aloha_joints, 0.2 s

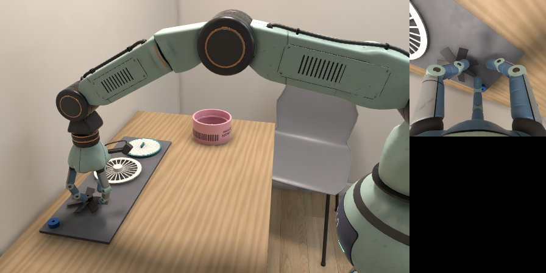R joints 1 66 48 0 60 -91, 673 -12 65, 0 0 -100, 0 100 0, 37, tips 0 -27 146, 23 13 147, -23 13 147. Torso joints 308. Base. Camera 280 630 598, 16 -87 -46, -98 -18 1
[0.017, 1.160, 0.845, -0.001, 1.041, -1.588, 0.26, 0.000, -0.027, 0.146, 0.023, 0.013, 0.147, -0.023, 0.013, 0.147, 0.308, 0.000, 0.000, 0.000]

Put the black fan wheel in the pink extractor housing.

[0.018, 1.163, 0.837, -0.001, 1.041, -1.572, 0.26, 0.000, -0.027, 0.146, 0.023, 0.013, 0.147, -0.023, 0.013, 0.147, 0.308, 0.000, 0.000, 0.000]
